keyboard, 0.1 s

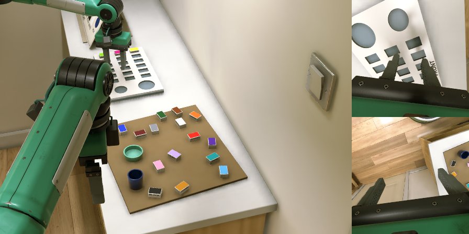R -150 646 651, 0 100 0, -12 0 99, 110. L -214 902 1439, 0 100 0, -97 0 25, 45. Camera 974, -1 62 79, 100 1 0

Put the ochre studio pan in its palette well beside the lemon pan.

L> d12 s27 e6
